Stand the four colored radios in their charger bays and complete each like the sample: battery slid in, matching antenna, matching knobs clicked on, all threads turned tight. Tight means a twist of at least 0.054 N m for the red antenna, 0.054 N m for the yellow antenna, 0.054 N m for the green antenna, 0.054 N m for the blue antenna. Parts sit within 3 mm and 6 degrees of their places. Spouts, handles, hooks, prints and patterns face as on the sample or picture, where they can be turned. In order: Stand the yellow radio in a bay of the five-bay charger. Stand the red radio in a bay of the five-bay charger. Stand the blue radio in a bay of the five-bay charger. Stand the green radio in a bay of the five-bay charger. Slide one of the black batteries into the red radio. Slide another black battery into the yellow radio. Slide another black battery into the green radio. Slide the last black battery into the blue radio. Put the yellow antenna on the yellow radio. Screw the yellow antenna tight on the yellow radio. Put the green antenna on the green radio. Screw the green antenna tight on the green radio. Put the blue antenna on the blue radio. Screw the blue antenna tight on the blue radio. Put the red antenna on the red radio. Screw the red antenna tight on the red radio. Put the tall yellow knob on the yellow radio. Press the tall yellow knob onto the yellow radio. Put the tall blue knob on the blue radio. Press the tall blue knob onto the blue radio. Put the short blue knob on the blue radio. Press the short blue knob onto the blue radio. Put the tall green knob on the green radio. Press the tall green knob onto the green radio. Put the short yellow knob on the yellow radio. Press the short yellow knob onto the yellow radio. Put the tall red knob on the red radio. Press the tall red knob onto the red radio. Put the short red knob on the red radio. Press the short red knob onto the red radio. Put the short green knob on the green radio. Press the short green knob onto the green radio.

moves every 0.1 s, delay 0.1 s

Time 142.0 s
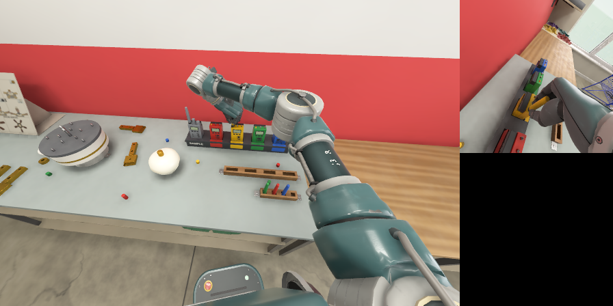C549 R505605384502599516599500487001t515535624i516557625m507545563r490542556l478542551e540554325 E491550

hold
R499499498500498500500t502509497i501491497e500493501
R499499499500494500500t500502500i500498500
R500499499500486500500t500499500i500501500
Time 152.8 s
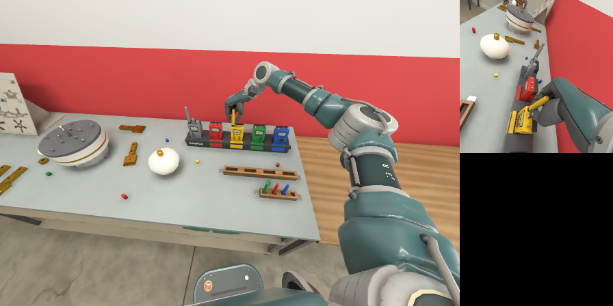C549 R504605385494599486411501545001t514535624i516558626m506544570r490540562l479540556e577559318 E491550

R500500498500541500500
R499500498500539500500m500500497r500501497l500501498
R499500498501539500500
R500500498500540500500m500500497r500501497l500501498
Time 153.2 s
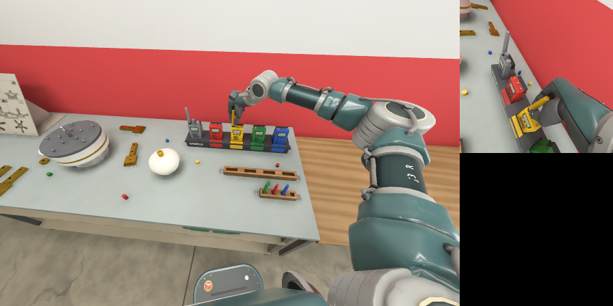C549 R504606385487599492450500587001t514535624i516557626m507544567r490541559l479540553e586553313 E491550

R500500498500543500500
R499500498500548500500m500501497r500501498l500501498
R498500497500552500500
R498500498500554500500
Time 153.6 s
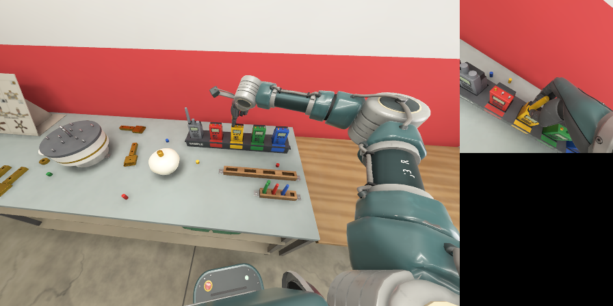C549 R505606384485599502513500599001t514535624i516557626m507545563r490542556l478541551e582551315 E491550

R498500498500554500500t504515495r499502500e455499518
R498500497500554499500
R498500497500554499500
R497500498499554500500e444504511
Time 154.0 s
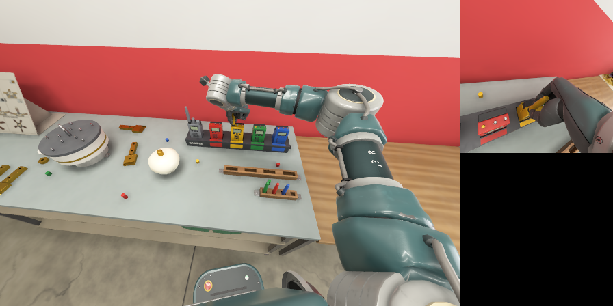C549 R505605385490599513579500562001t515535624i516557626m507545563r490543556l478542551e565550322 E491550

R497501497499551500500
R497500497499544500500
R497500497499534500500
R499500498500518500500
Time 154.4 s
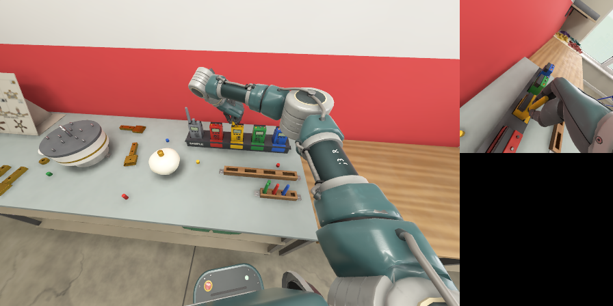C549 R505605384500599516600500498001t515535624i516557626m507545563r490543556l478542551e545553325 E491550

R499500498500506500500
hold
hold
R498499499500497500500t503510497i502490497e500493501
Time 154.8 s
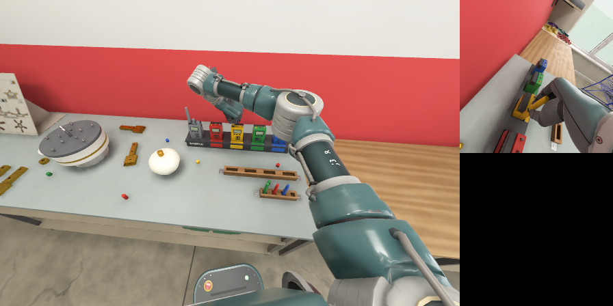C549 R505605384502599516599500487001t515535624i516557626m507545563r490543556l478542551e540554325 E491550

R499499499500494500500t500502499i500498499
R500499499500486500500t500499500i500501500
R500500499500476500500t500499500i500501500
R501499500500463500500t500498500i500501500e535483497
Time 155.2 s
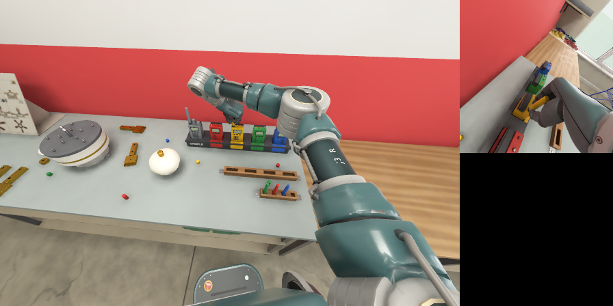C549 R505606384501599515600500498003t515533624i516559626m507545563r490543556l478542551e543552325 E491550

R501499500500455500500t500497500i500502500
R501499499500451500500t500494500i499507499m500500502r500499502l500499501
R500500499500450500500m500497504r500498506l501497503
R500499500500450500500m500499505r500499504l500499504
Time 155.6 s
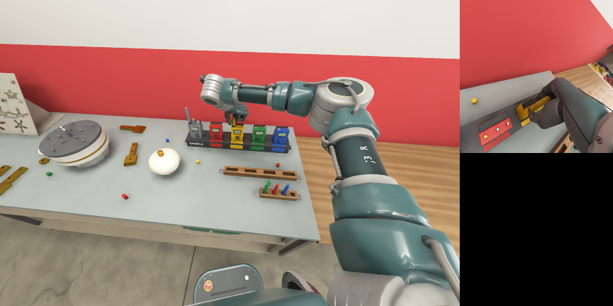C549 R505606384490599512578500563010t515529624i515564625m507545564r490543557l478541551e560547323 E491550

R500499501500450500500m500498505r501497504l500499503
R500498501500450500500m500500507r500498504l500501504
R500499501500451501500e534503484
R499499501500454501500m499501504r500500502
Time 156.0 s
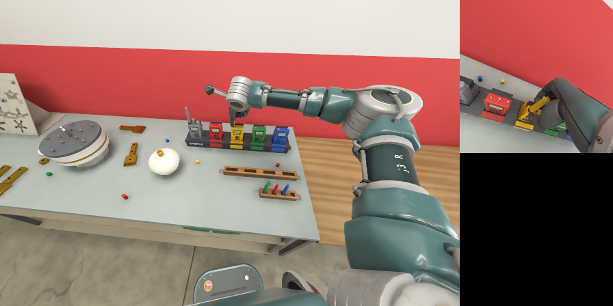C549 R504605384486599502515500599013t515527624i515567625m507543571r490540564l478540556e578548317 E491550

R499498501500457501500r500500502l500500501
R499499501500459501500
R499499501500461500500
R499499501500462500500r500501500l501499501
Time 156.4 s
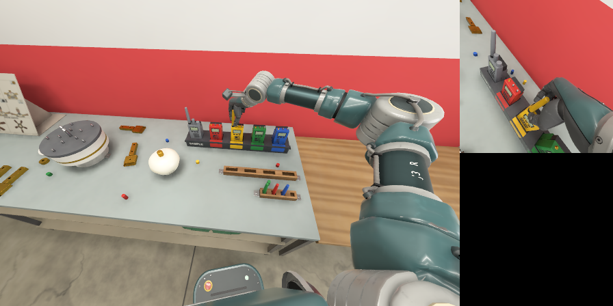C549 R504605385487599492454501589013t515527624i515567625m506543574r490540566l478540558e586550313 E491550

R498498500500462500500
R498500499500461500500e480527510
R498500499500458500500l500500501
R498501498500453500500
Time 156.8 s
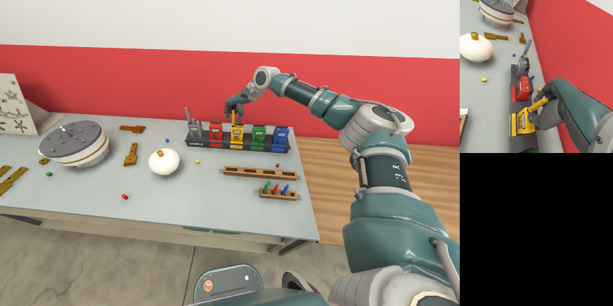C549 R504605385492599487418501558013t515527624i515567625m506543574r490540566l479539559e581557316 E491550

R497499498500453501500
R497500498500459500500
R498499498501470500500
R500498497501485500500
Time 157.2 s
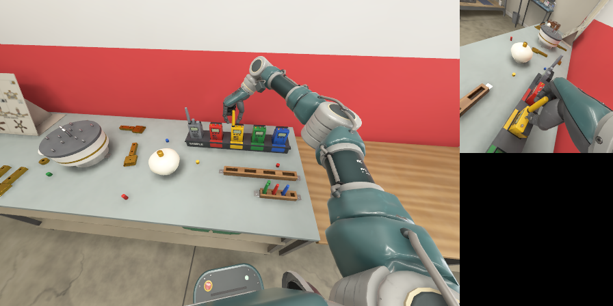C549 R504605385501599484400500492013t515527624i515567625m506543574r490540566l478539560e562561322 E491550

hold
R501499499500500499500
R499500499
hold
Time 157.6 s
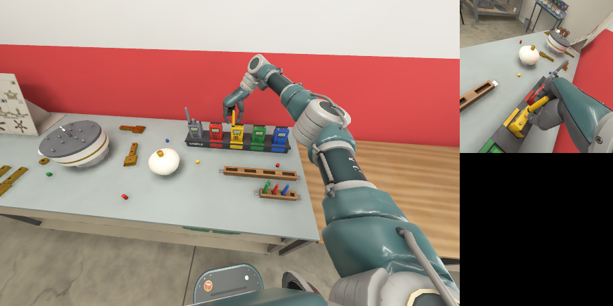C549 R504605385502599484401500484013t515527624i515567625m506543574r490540566l478539560e556560324 E491550

hold
Rt500502500i500499500
Rt500505500i500496500
R499499498500501500500
Rt500505500i500496500
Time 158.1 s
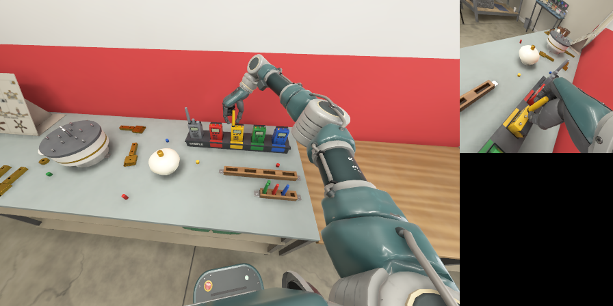C549 R504605385503599484401500484009t515530624i515566625m506543574r490540566l478539560e556560324 E491550

Rt500504500i500496500
Rt500502500i500496500
R499500498t500499500i500495500
R499500498501502500500i500495500
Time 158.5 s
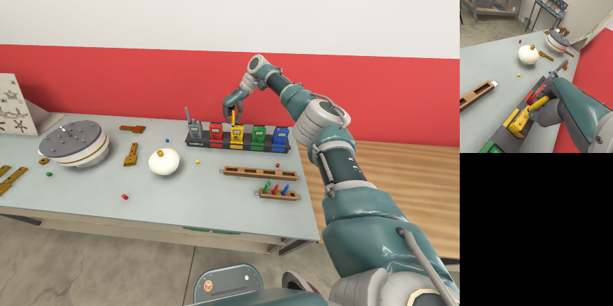C549 R504605385502599484401500485004t515533625i515561625m506543574r490540566l478539560e556560324 E491550

R499501499501509500500i500495500
R501501499500517500500i501495500
R501500498500528500500t500502500i500497500e538502491
R501500498500535500500t501513497i502489496m500500499r500500499l501500499
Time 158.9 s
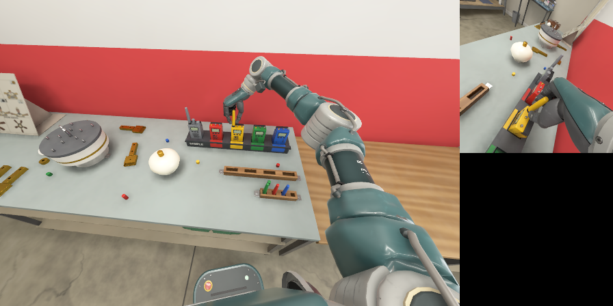C549 R504605385500599484400500503004t515531625i516557626m506543574r490540566l478539560e562561322 E491550

R501500497500531500500t503524491i504479490m500500497r500500497l501500497
R500500498500522501500t505531487i506472485
R499499499501516500500t506529487m501500497r500500497l501500497
R499499499501515500500t506529487i506472485m501500497r500500497
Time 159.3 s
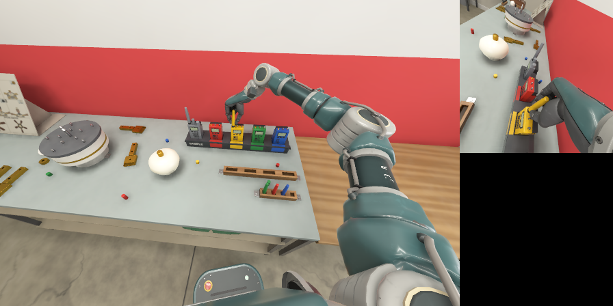C549 R504606385493599485409500541000t513534624i516555625m506544571r490540563l479540557e577561317 E491550

R499499499500515500500m500500497l500500498
R500499498500515500500t507529488m500500497r500500497l500500498e510495495
R500499498500521500500
R500499498500531500500m500500497r500501497l500501498
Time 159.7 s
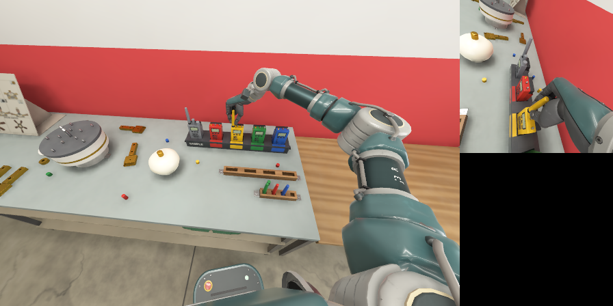C549 R504606385491599488421500561000t512534624i516555625m506544567r490540560l479540554e582560315 E491550

R500499498500537500500
R500499498501539500500m500500497r500501498l500501498
R499499498500539500500
R499499498500542500500
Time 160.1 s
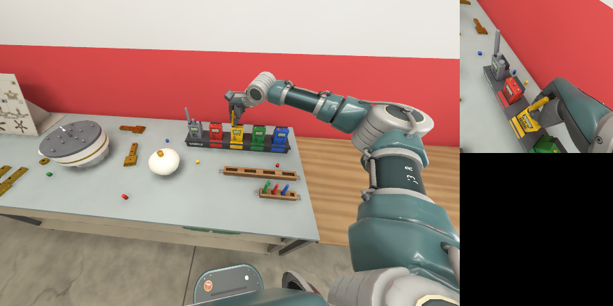C549 R504606385486599494462500592001t513534624i516555625m507544564r490541557l478541552e586555313 E491550

R499499498500546500500t508529487m500501499r499501499l500501499
R498499497500549500500
R498499497500549500500e466499517
R498499497500549500500
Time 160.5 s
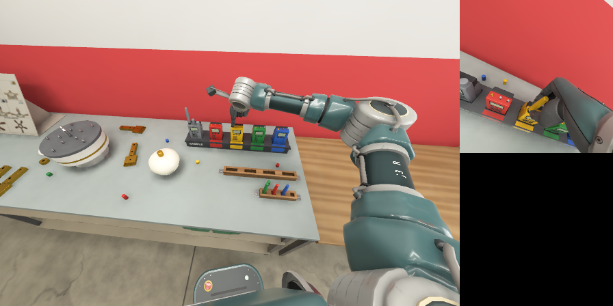C549 R504606384484599504527500596001t513534624i516555625m507545563r490542556l478542551e580554316 E491550

R498499497500549499500
R498499497500546499500e454501515
R498499497499540499500
R499499497499527500500
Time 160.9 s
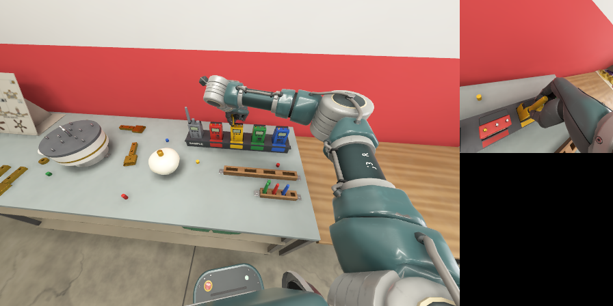C549 R505605384491599514581499559001t512534624i516555625m507545563r490542556l478542551e564553322 E491550

R498499497499513500500t510529488i506472486r500501499
hold
hold
R499499499500501500500t512529488
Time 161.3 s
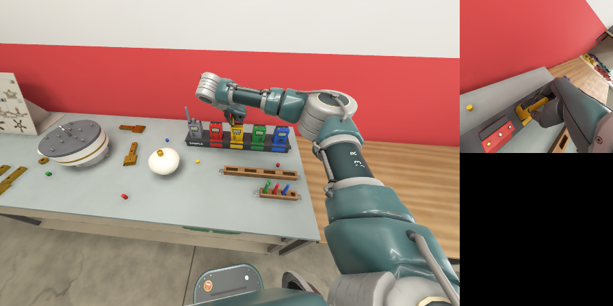C549 R504605384493599514590500544001t511534624i516555625m507545563r490543556l478542551e557554324 E491550

R499499499500508500500
R499499498500516500500e483496503
R498499498500519500500
R498499498500518500500t513529487i506473486
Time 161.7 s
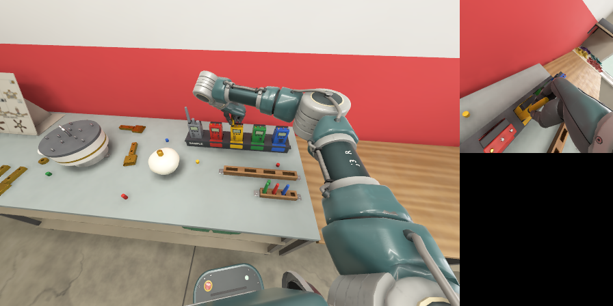C549 R505605384496599515595500530001t511534624i516555625m507545563r490543556l478542551e553553324 E491550

R498499498500512500500
hold
hold
Rt511523492i504479491
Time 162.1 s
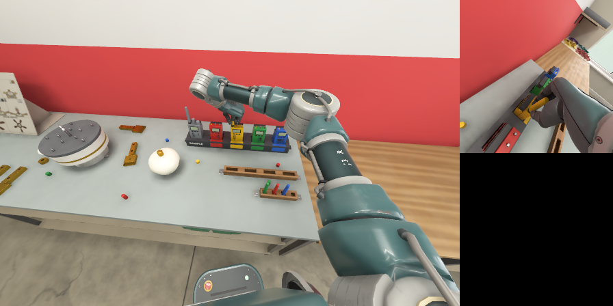C549 R504605384498599516599500516001t511534624i516555625m507545563r490543556l478542551e548554325 E491550

Rt504508498i501493497
Rt500499500i500501500
R499497499t500499500i500501500
R499486499t501498500i500501500
R499472499t501498500i500501500
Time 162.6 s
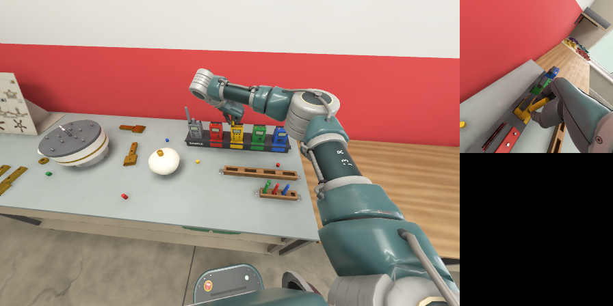C549 R504605384498599516599500516004t510532624i516557626m507545563r490543556l478542551e548554325 E491550

R499460498t501495500i499506499m500500502r500499501l500499501e494440495
R500455498500498500500t503493500i499512499m500501504r500499502e496435493
R503456496500489500500t503495500i499510499m500500505r500500505l501498505e510455492
R503471492498476500500t503498500i500505500m500499507r500499504l501499503e527479492
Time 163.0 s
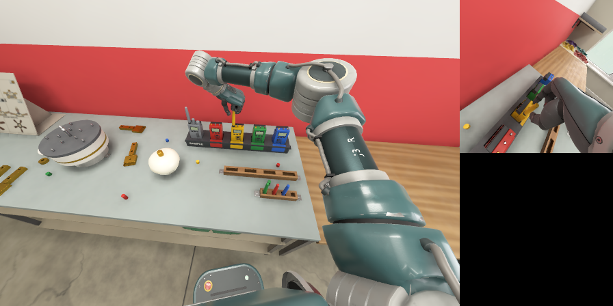C549 R504593384498599516599499517009t511529624i516561625m507545564r490542556l478541551e547536323 E491550

R507484486498469500500m500498505r500499507l501499506
R510494479499465499500i500499500m500499504
R510502476499464499500i500499500r500499504l500499504
R509507476499464499500m499500502r500500502e548502484
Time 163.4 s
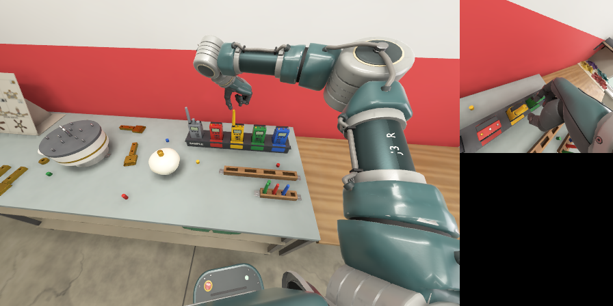C549 R507583379493599512583500556015t515526624i515569625m507543572r490541564l479539558e563530319 E491550

R509510477499464499500r500500501e546505482
R509510477499464499500e544508480
R509510477499464499500e543512478
R509509477500464498500e541513476
